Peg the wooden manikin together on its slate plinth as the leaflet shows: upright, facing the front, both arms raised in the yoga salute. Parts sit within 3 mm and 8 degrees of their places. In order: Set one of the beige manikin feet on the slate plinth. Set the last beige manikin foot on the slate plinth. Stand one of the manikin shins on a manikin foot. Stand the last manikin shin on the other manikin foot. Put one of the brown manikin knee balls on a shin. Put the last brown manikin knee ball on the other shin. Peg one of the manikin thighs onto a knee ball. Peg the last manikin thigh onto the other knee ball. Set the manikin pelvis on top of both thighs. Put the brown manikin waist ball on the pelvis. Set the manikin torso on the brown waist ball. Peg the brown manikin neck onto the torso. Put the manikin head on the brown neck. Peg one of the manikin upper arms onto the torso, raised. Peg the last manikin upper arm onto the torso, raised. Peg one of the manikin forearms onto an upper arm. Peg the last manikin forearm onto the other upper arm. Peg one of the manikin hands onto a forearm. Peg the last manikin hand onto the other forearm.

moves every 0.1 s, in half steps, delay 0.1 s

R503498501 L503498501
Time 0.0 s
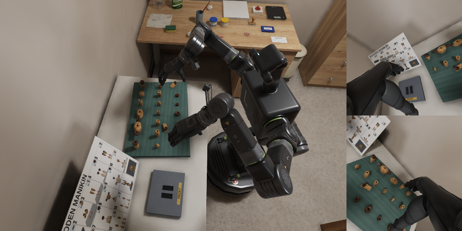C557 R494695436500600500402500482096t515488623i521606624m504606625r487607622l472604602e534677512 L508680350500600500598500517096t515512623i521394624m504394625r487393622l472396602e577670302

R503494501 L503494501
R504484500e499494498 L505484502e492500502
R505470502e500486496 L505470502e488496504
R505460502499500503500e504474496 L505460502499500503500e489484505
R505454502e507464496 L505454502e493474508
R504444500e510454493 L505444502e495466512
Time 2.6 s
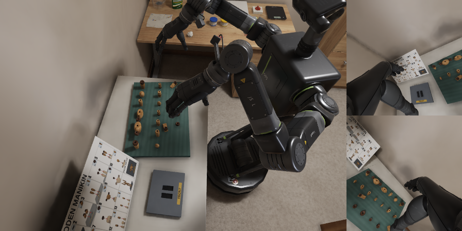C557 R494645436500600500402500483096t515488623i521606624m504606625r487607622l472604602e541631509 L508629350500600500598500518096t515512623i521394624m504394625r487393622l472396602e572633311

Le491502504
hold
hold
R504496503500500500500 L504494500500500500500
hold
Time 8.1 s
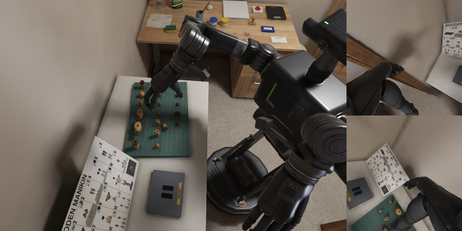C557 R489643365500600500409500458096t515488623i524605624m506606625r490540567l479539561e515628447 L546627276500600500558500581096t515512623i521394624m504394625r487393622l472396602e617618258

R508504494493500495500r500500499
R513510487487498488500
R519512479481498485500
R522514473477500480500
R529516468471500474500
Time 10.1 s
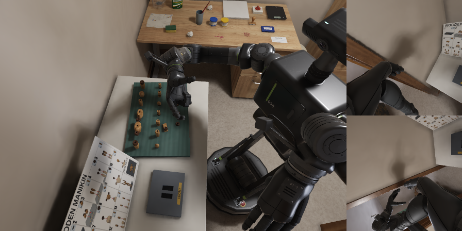C557 R503618351540441430474567430096t515488623i524605624m506606625r490540566l478539560e519673462 L546627276500600500558500581096t515512623i521394624m504394625r487393622l472396602e617618258

R395488611446508379500e547562541
R386510620443506378500
R388534628440506380500
R392558633438506381500
R402578634435506385500
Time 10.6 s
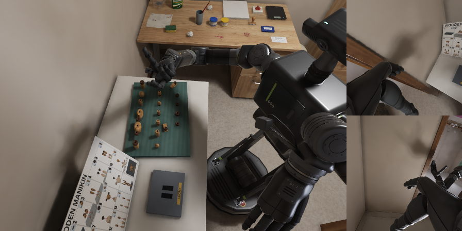C557 R473616381451419467523524406096t515488623i524605624m506606625r490540566l478539560e532687474 L546627276500600500558500581096t515512623i521394624m504394625r487393622l472396602e617618258

R418594631434508390500
R434610627433512393500
R453618620432514395500e559506546
R471624611432516400500e556498546
R490626601433520406500e556494544
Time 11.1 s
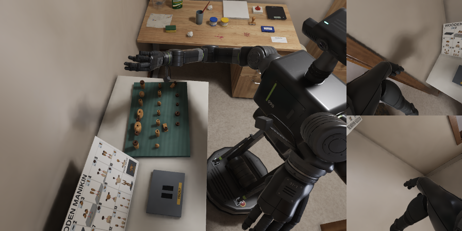C557 R450644415401490502503451413096t515488623i524605624m506606625r490540566l478539560e547692487 L546627276500600500558500581096t515512623i521394624m504394625r487393622l472396602e617618258

R510626591437526411500e551490539
R526618583441530418500e547484537
R538610580445536422500e544482534
R545602580451542429500e539482529
R550588582457548437500e536480527
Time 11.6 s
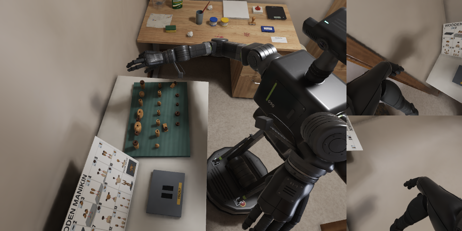C557 R454679439424564506440434455096t515488623i524605624m506606625r490540566l478539560e560689497 L546627276500600500558500581096t515512623i521394624m504394625r487393622l472396602e617618258

R556578584463554445500e535480525
R560564584469556453500e533480521
R561554581473558460500e530480521
R562544574478556464500e528478520
R563536567482554469500e521476516
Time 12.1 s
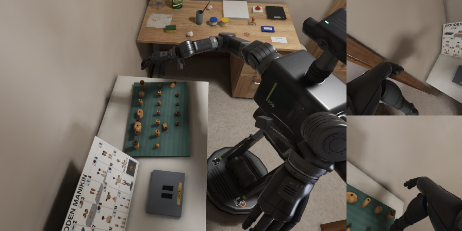C557 R469699460464593504407463510096t515488623i524605624m506606625r490540566l478539560e570685502 L546627277500600500558500581096t515512623i521394624m504394625r487393622l472396602e617618258

R561526559487550473500e518476513
R558522554491546478500e517478512
R553514547495542480500e515478512
R547510541496538484500e512480510
R541506533498534487500e509482509
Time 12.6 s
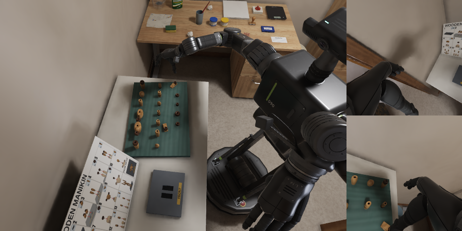C557 R486707475487599502415487552096t515488623i524605624m506606625r490540566l478539560e576681506 L546627277500600500558500581096t515512623i521394624m504394625r487393622l472396602e617618258

R536504527499528489500e508486507
R529500521500522491500e504488504
R523500515499518494500e504490504
R516498510500512496500e504492504
R509500504501506497500
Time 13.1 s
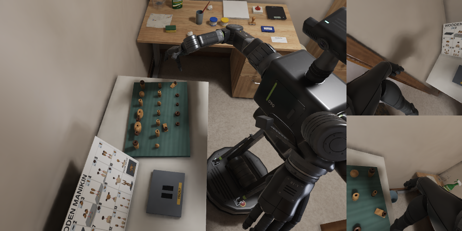C557 R494708482496600503429495571096t515488623i524605624m506606625r490540566l478539560e578677508 L546627277500600500558500581096t515512623i521394624m504394625r487393622l472396602e617618258

hold
hold
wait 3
R501496497
R502494495
hold
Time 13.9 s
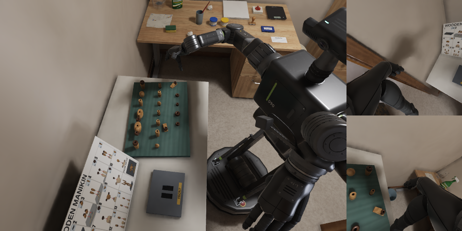C557 R496708483497600503431496572096t515488623i524605624m506606625r490540566l478539560e578677508 L546627277500600500558500581096t515512623i521394624m504394625r487393622l472396602e617618258

hold
hold
Rt500503501i500494501m500497500
Rt500508501i500488501m500491500
Rt500512501i500486500m500488500
Rt500512500i500489500m500488500
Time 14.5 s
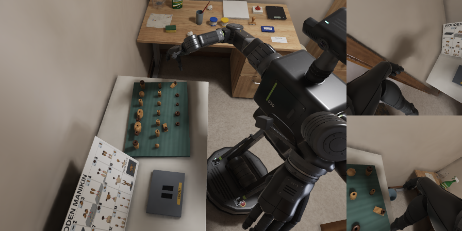C557 R496708483497600503431496572089t515494624i524595626m506600625r490540566l478539560e578677508 L546627277500600500558500581096t515512623i521394624m504394625r487393622l472396602e617618258

Rt500511500i500488500m500488500
Rt500512500i500487500m500488500
Rt500514500i500494500m500488500
Ri500495500m500495500
Rt500503500m500495500
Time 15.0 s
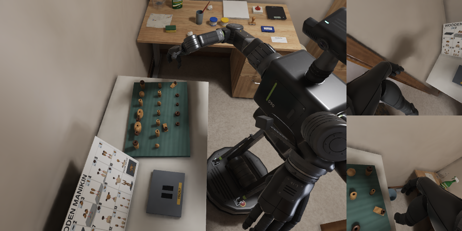C557 R496708483497600503431496572051t515514624i524579625m506580625r490540566l478539560e578677508 L546627277500600500558500581096t515512623i521394624m504394625r487393622l472396602e617618258

Rt500499500i500499500m500499500
Rt500510499i499494500m500493499r500500499l501500498
Rt500502500i500499500m500498500r499500500l501500500
R499504498t500509499i500496499m500495499r500500499l500500499
R500534500t500496500i500503500m500502500r500500501l500500501
R500570500500502500500
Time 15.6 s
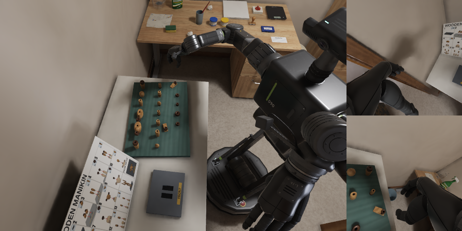C557 R496708483497600503431496572039t515521624i524574625m506575625r490540565l479539559e578677508 L546627277500600500558500581096t515512623i521394624m504394625r487393622l472396602e617618258

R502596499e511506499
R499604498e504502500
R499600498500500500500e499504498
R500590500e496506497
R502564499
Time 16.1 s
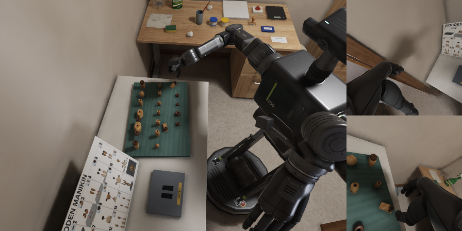C557 R496731483498600503432496573045t515517624i523577625m506577625r490540566l479539560e580678508 L546627277500600500558500581096t515512623i521394624m504394625r487393622l472396602e617618258

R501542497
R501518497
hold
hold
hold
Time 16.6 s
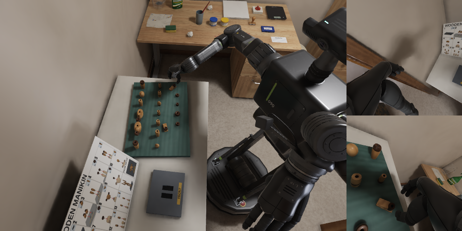C557 R496741483497600503432496573045t515517624i523577625m506577625r490540566l479539560e579679507 L546627277500600500558500581096t515512623i521394624m504394625r487393622l472396602e617618258

hold
R501482497
R499468494
R496466484
R495478471
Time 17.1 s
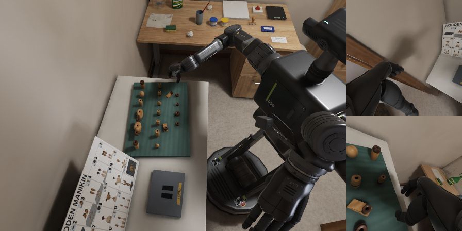C557 R496738483497600503432496573045t515517624i523577625m506577625r490540566l479539560e579679507 L546627277500600500558500581096t515512623i521394624m504394625r487393622l472396602e617618258

R493498463e463482498
R492518462
R494526474
R496526488500502500500
R499516498
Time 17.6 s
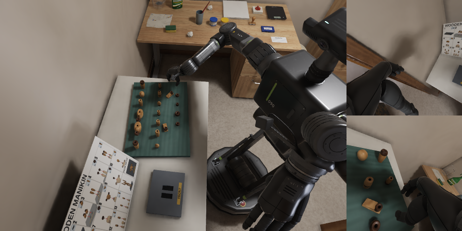C557 R494739475497600503432496573045t515517624i523577625m506577625r490540566l479539560e571676506 L546627277500600500558500581096t515512623i521394624m504394625r487393622l472396602e617618258

hold
hold
hold
hold
R500480496
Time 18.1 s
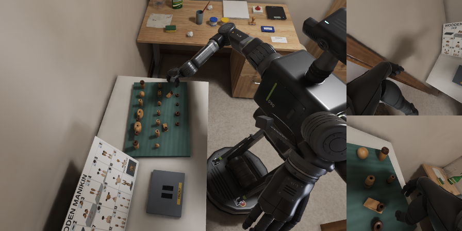C557 R494741475497600503432496574045t515517624i523577625m506577625r490540566l479539560e570676506 L546627277500600500558500581096t515512623i521394624m504394625r487393622l472396602e617618258

R499466489
R493468472e469478496
R486482455
R485498447500502500500e442488482
R486512445500504500500e462538474
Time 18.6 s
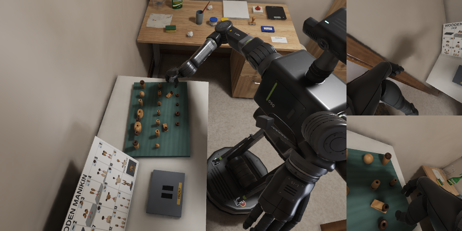C557 R492736469497600503433496574045t515517624i523577625m506577625r490540566l479539560e565673506 L546627277500600500558500582096t515512623i521394624m504394625r487393622l472396602e617618258

R490522458e479556472
R495524476
R500518491
hold
R502500499
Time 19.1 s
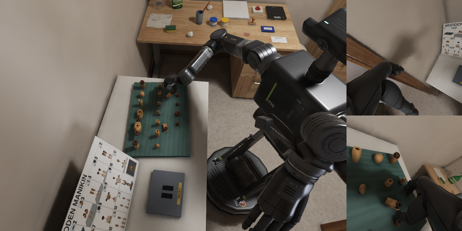C557 R490741462497600503434496575045t515517624i523577625m506577625r490540566l479539560e560681500 L546627277500600500558500581096t515512623i521394624m504394625r487393622l472396602e617618258

hold
hold
hold
R500510500t500502500i500498500m500499500
R500522500500498500500t500505500i500495500m500496500
R500528500i500495500
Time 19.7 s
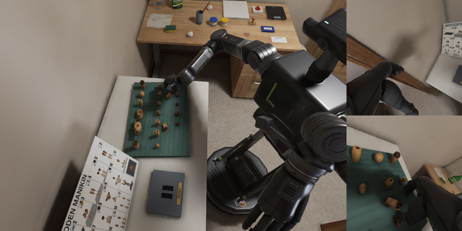C557 R490743462497600503434496575043t515518624i523575625m506576625r490540566l479539560e560682500 L546627276500600500558500581096t515512623i521394624m504394625r487393622l472396602e617618258

R500526500t500504500i500495500m500496500
R500522500t500503500i500495500m500496500
R500516500t500503500i500495500m500496500
Rt500503500i500495500m500496500
Rt500503500i500495500m500496500
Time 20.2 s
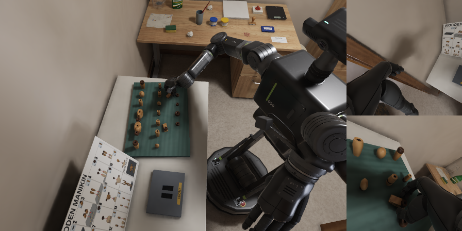C557 R490749462497600503433496574029t515524624i523567625m506569625r490540566l479539560e561686499 L546627277500600500558500581096t515512623i521394624m504394625r487393622l472396602e617618258

Rt500503500i500495500m500496500
Rt500503500i500495500m500496500
Rt499504500i500495500m500496500
Ri500494500m500496500
Rt500504500i500496500m500496500
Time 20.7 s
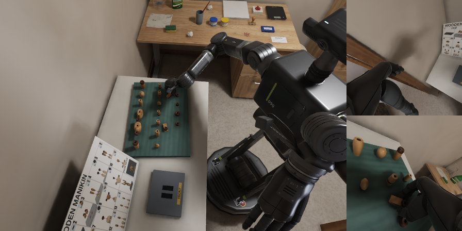C557 R490749462497600503433496574018t515528624i524560626m506563625r490540566l479539560e561686499 L546627277500600500558500581096t515512623i521394624m504394625r487393622l472396602e617618258

Rt500499500i500500499m500496500
Rt500501500i500498499m501500500
Rt501507498i499494498m500499499r500500499l500500499
Rt501514497i499492498m500497498r500500497l500500497
Rt502517495i498491497m499494497l501500497
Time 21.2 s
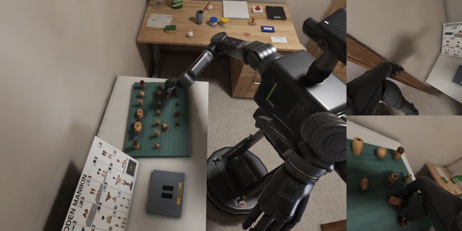C557 R490749462497600503433496574016t515528624i524558626m506561625r490540566l479539559e561686499 L546627277500600500558500581096t515512623i521394624m504394625r487393622l472396602e617618258

Rr500500497
Rr500500497l501501497
Rt502514496r500500497
Rr500500497l500500498
Rr500500497l500500498
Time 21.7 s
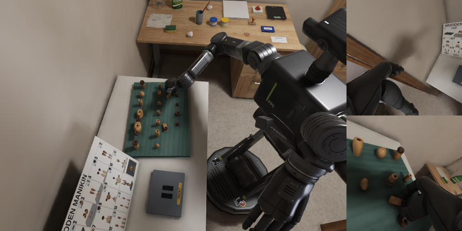C557 R490749462497600503433496574015t514530624i524558626m506561625r490540561l479540555e561686499 L546627277500600500558500581096t515512623i521394624m504394625r487393622l472396602e617618258

hold
Rr500501498l500501498
hold
R501490497
R501474497500498500500r499501499l500501499
R501454484500492500500
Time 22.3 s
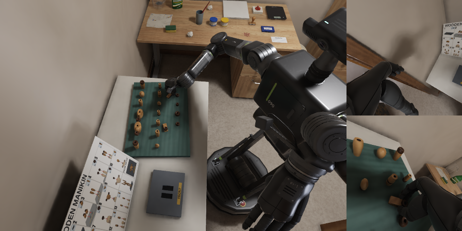C557 R490748462497600503433496574015t514530624i524558626m506561624r490541558l479541552e561686499 L546627277500600500558500581096t515512623i521394624m504394625r487393622l472396602e617618258

R502438459500484500500
R503436429500476500500r500501499
R503444407502470499500
R502456398501466497500
R502462394499464498500
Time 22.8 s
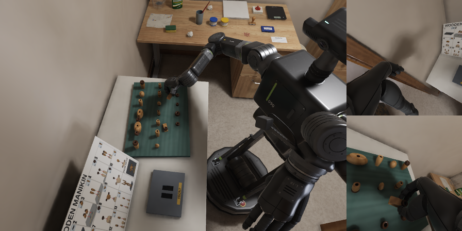C557 R490734447497600503420496560015t514530624i524558626m506561624r490542556l478542551e557685497 L546627277500600500558500581096t515512623i521394624m504394625r487393622l472396602e617618258

R503470400500462500500
R503474404500462500500
R502476410500462500500e465522457
R503478411500462500500e466518459
R503478416500462500500
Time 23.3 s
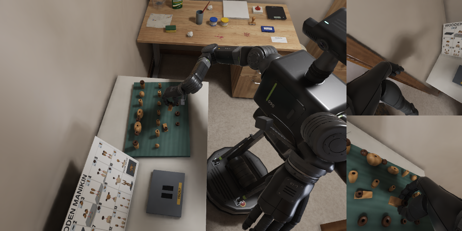C557 R490727423497600503405496531014t514530624i524558626m506561624r490542556l478542551e548694486 L546627276500600500558500581096t515512623i521394624m504394625r487393622l472396602e617618258

R503480416499462498500
R502480419499462498500
R500482420500462500500
R499480422500462500500
R502482423500462500500
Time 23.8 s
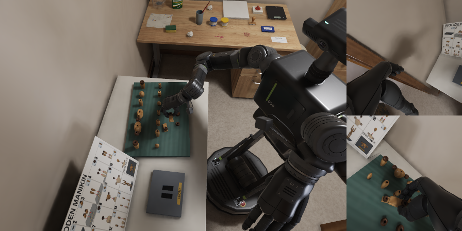C557 R490723402497600502400497498014t514530624i524558626m506561624r490542556l478542551e540698475 L546627276500600500558500581096t515512623i521394624m504394625r487393622l472396602e617618258

R503482425500462500500
R502484423500462500500
R499484422500462500500
R499484422500462500500
R500484424500462500500
